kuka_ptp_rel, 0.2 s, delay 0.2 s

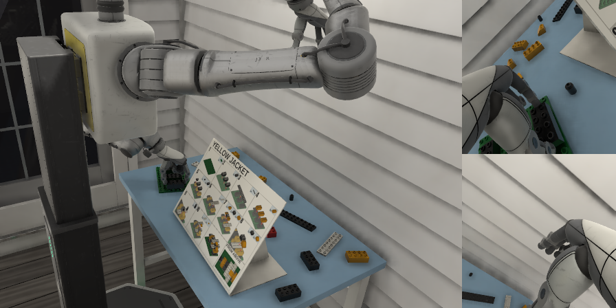R joints 79 72 -34 116 -99 101 -122, 517 -222 1327, 0 0 -100, 100 0 0, 104, tips 9 -10 133, 25 112 135, 7 113 135, -11 113 131. L joints -16 40 -58 128 -22 -60 52, 292 157 780, 0 0 -100, -95 31 0, 38, tips 12 -13 134, 18 -85 135, 7 -49 68, -11 -46 60. Torso joints 822. Base. Camera -239 -1029 1572, 49 74 -46, 85 -52 6

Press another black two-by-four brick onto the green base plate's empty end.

L: PTP_REL {A1 -0.07, A2 -0.08, A3 0.08, A4 -0.55, A5 -0.10, A6 0.51, A7 0.13}
L: GRIP(23.0)
